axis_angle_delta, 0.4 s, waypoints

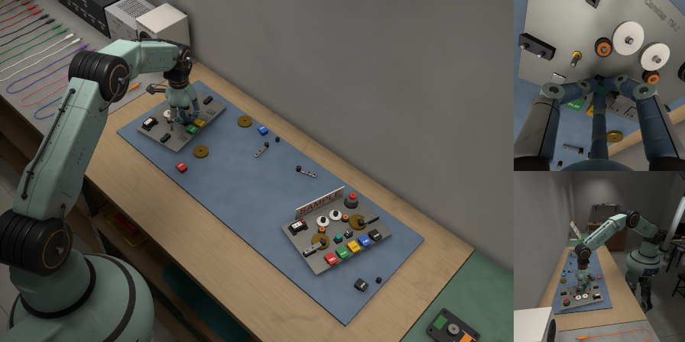R 244 -603 899, 0 -3 -100, 15 -99 3, 10, tips 0 -11 145, 12 7 146, -12 6 146. Base. Camera -726 116 2085, 43 -47 -77, -72 -69 2

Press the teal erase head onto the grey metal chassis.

position: 0.0 0.0 -1.6; rotation: 0.72 0.69 0.00 0.5; gripper: 0.0; thumb: 0.0 1.5 -0.8; index: -2.3 -1.3 -1.5; middle: 2.3 -1.3 -1.6
base: 0.0 0.0 0.0
